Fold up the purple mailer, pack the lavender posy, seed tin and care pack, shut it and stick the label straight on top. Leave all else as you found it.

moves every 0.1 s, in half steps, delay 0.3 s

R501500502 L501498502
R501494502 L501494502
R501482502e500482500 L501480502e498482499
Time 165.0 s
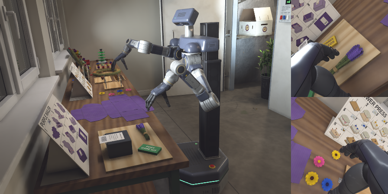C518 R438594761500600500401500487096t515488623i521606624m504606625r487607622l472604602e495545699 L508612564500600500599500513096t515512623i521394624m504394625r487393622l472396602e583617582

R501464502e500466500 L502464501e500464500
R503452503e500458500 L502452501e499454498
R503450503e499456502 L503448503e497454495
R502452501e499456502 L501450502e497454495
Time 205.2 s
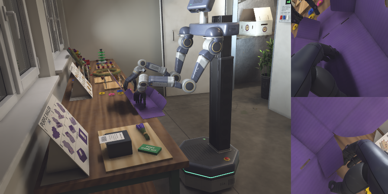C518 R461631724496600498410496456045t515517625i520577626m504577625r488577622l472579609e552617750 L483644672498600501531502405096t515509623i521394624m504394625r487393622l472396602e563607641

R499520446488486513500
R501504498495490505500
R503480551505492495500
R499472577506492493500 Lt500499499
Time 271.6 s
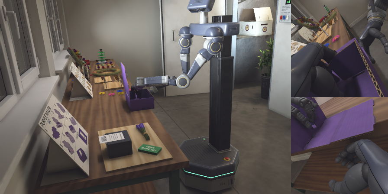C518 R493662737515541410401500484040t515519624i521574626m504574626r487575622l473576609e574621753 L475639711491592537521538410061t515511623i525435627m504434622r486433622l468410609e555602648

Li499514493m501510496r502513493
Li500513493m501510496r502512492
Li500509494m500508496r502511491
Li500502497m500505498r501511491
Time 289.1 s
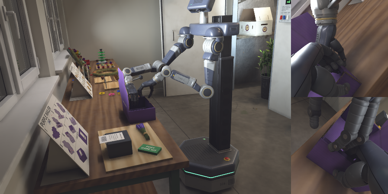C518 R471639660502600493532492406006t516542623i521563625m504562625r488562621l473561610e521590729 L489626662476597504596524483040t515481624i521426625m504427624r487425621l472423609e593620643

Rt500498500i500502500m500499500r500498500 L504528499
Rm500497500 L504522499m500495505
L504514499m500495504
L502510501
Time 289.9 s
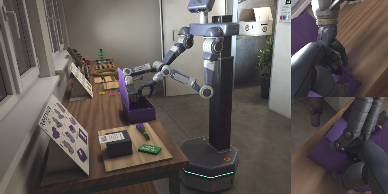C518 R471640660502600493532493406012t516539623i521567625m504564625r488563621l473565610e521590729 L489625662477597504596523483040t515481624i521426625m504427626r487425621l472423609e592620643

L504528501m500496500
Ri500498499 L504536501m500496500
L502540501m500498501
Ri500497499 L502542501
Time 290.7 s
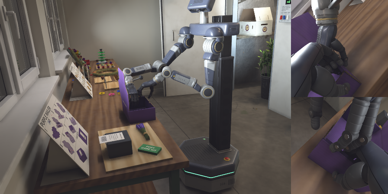C518 R471639660502600493532493406010t516539623i521564625m504563625r488563621l473565610e521590729 L489626662474597504595526483041t515481624i521426625m504424623r487425621l472423609e594620644

Ri501497499 L507438491
Rm500500499 L514406473m500502500
Rm499501500 L521422470m500503498
Rt500501499 L514462485
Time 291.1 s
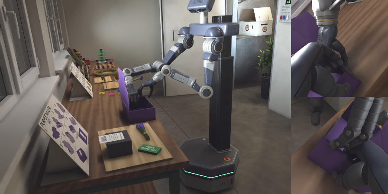C518 R470640660502600493532493406009t516538623i521563625m504562625r488563621l473565610e521590729 L489623661478598504596522483042t515481624i521426625m504423628r487425621l472423609e592620643

Ri499499500 Lm500501498
Lm500500499
hold
Rt500502500
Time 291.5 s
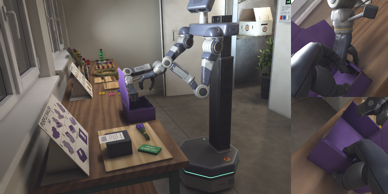C518 R471639660502600493532493406010t516538623i522562624m504563624r488562621l473565610e521590730 L492610657479598504596521483040t515481624i521426625m504426626r487425621l472423609e584617639

L499494498499498502500t500496500i500504500m500504500r500504500l500505500
Ri500500501 L489464480500494506500t500495500i500505500m500505500r500505500
Rt500502499 L478432461501490513500t500495500i500505500m500505500r500505500l500505500e464480471
L472420451500488516500t500496500i500504500m500504500r500504500l500503500
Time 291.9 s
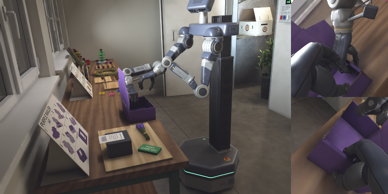C518 R471640660502600493532493406010t516538623i522562625m504563624r488562621l473565610e521590730 L492610657480598504596521483040t515481624i521426625m504426625r487425621l472423609e584617639

Ri500499499 L470420450500486516500t500493498i500504499m500502499
Rt500502500 L472418453500486516500t500498500i500501500m500501500
Ri500500499 L472418453499486518500t500495499i500503500m500501500
L472418453499486518500t500502501i500499501m500500501
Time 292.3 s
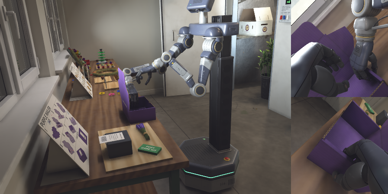C518 R471640660502600493532493406009t516539622i522563626m504563624r488562621l473565610e521590730 L486596648470595502595530491028t515475624i521432625m504432625r487431621l472429609e578613634

L472420453500486516500
L472420453500486516500i500499500
L472420453500486516500
L469422454499486518500
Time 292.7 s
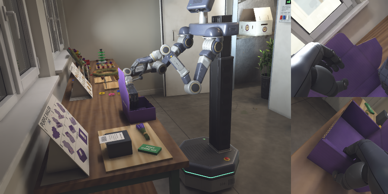C518 R471640660502600493532493406009t516540623i522563625m504563625r488562621l473565610e521590730 L479578637458591498591542501024t515472624i521433626m504433625r487432621l473430609e568607629

Ri500498500 L463434454499488518500
Rt500500499 L452484464501492513500
L445534474500494506500
L454552487
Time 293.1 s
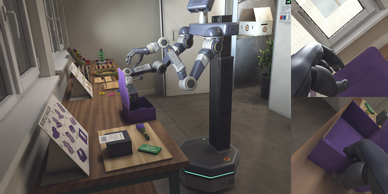C518 R471640660502600493532493406009t516540623i522563625m504563625r488562621l473565610e521590730 L471560626447585493584553510026t515474624i521433625m504432626r487432621l473430609e560599624

L468548497
L473542499499500502500
L475538499
L485522500
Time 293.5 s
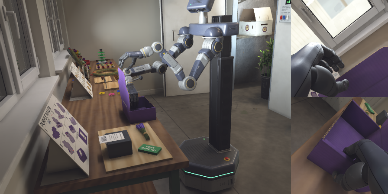C518 R471640660502600493532493406009t516539622i522563625m504563625r488562621l473565610e521590730 L460566621444583491582556513026t515474624i521433625m504432626r487432621l473430609e559599625

hold
hold
Ri499500499 L504498501
Rt501502500
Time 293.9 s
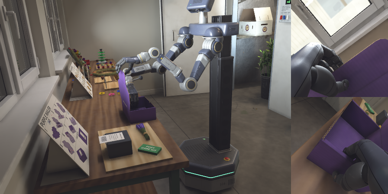C518 R471640660502600493532493406009t516539622i522562625m504563625r488562621l473565610e521590730 L456573620444582491581557513026t515474624i521433625m504432626r487432621l473430609e561601627

hold
Rt499493502i500503501m500496501r500497501l500494500 Lt500495500i500505500m500506500r500505500l500505500
hold
Rm501496501r500497501l500494500 Lt500495500i500505500m500506500r500505500l500505500
Rt500505499i500497499m501499499r500498500l500500499 Lt500495500i500506500m500506500r500505500l500505500
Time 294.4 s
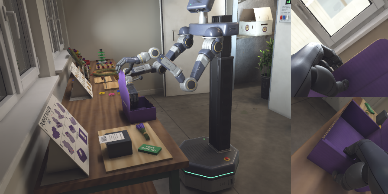C518 R471640660502600493532493406009t516539623i521563624m504563625r488562621l473565610e521590730 L456573620444582491581557513026t515474624i521433625m504433626r487432621l472430609e561601627

Rt502521493i500490497m501496497 Lt500495500i500505500m500506500r500505500l500505500
Rt504533485i499483494m500493495l500502500 Lt499495500i500506500m500506500r500505500l500505500
Rt504531484i499484494m500491496r501495498l500500501 Lt499495500i500506500m500506500r500505500l500505500
Rt503528485m500489495r501493497l500499500 Lt500499499i500502499r500506500l500506500
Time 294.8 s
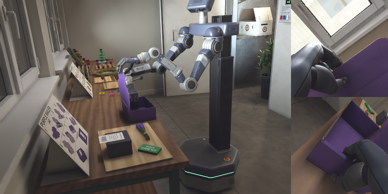C518 R471640660502600493532493406008t516538623i521562624m504560625r488559622l473560609e521590730 L456573620444582491581557513010t516467625i521441626m504442626r487440622l472438609e561601627

Rt503527486i500484494 Lt501485495i499508497m500503498r500507500l500507500
Rr500494498l500499500 Lt503471487i499514493m500505496l500503500
Lt505462481i499518492m501507495l501503499
Lt505465482i499516493r501506497l502504499
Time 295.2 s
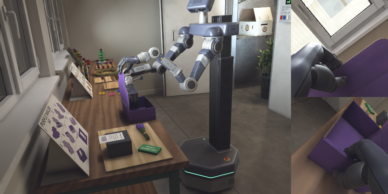C518 R471640660502600493533493406004t516541622i521560624m504559624r488559621l473560609e521590730 L456573620444582491581557513004t515465625i521445625m504448625r487447622l472443610e561601627

Lt504466482i497516493m501508496
Lr501506497
hold
hold
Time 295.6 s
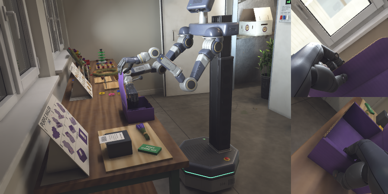C518 R471640660502600493533493406004t516541622i522560624m504559624r487558621l472559609e521590730 L456573620444583492582556513000t517462624i525448624m505448624r487449622l473444610e561601626

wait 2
R501502502 L515504504497500510500i492515492m500506496
R501506502 L542518512495498526500
R504506501 L562528515494498536500
L567536514494498538500r502507497l501505498
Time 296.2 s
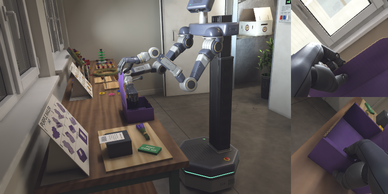C518 R471640660502600493532493406004t516541622i522560624m504559624r487557621l472559609e521590730 L456573620444583492582556513000t518462624i528449624m505449624r487449621l474445610e561601626

L551542510496498536500
L531546507497498532500
L495548496499496525500t503469483m499509496r501508496
L449546484500498515500
